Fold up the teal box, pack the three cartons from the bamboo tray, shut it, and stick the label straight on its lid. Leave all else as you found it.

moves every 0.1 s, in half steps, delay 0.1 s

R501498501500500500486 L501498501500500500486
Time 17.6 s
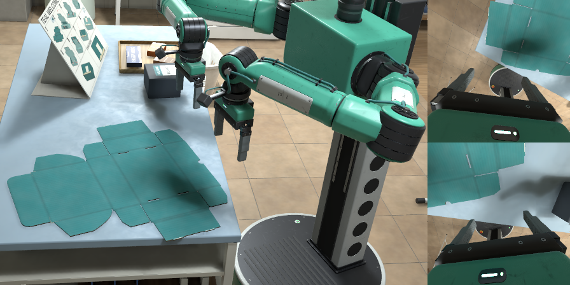C532 R495716661499600501454499589110e478672751 L522697566500600500455500589110e605653522

R488506492 L492514503
R466518478500500500460 L478540504500500500460
R441532461500500500460 L458572505500500500460
R420542445499500499460 L440596508500500500460
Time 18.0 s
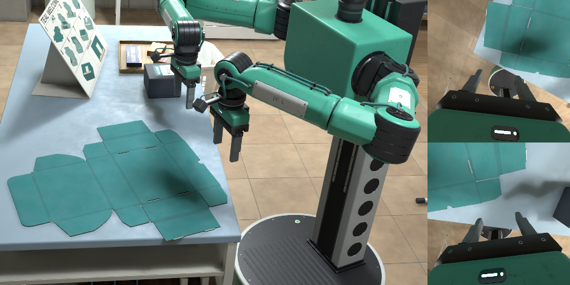C532 R490719658500600501454499589064e478673750 L519702567500600500455500589064e602655523

R410548438497502500460 L434608511500502500460e434542519
R409548437499502501464 L434612511499502501464e439544520
R423540448 L447592509e447542520
R447528463 L462564506e461534516
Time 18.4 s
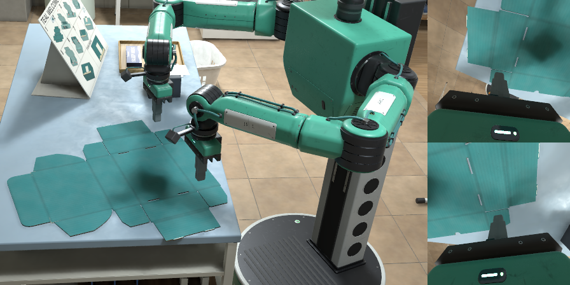C532 R471729645501600500455500589000e476678739 L505726569501600500456501590000e590663526

R472514480 L479534505e477516511
R490502493 L495512503
hold
hold
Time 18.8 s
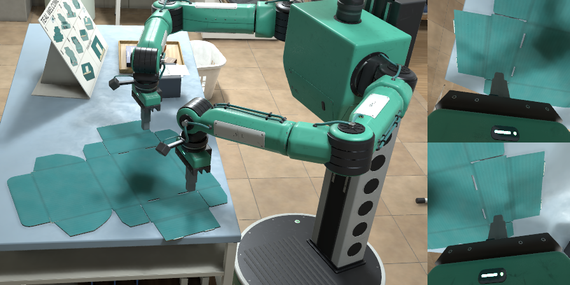C532 R465732641500600500455500589000e475680733 L501733569500600499456500590000e585667528

hold
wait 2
L501496501
R503496503
hold
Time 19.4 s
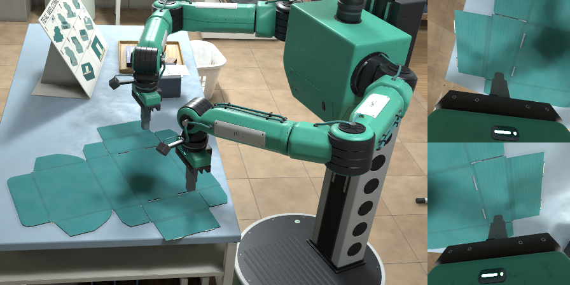C532 R465732641500600500455500589000e475680734 L501732569500600499456500590000e585667528

hold
R503504500 L501504501
R500536500 L501534501501500499500
R500564500 L503564500
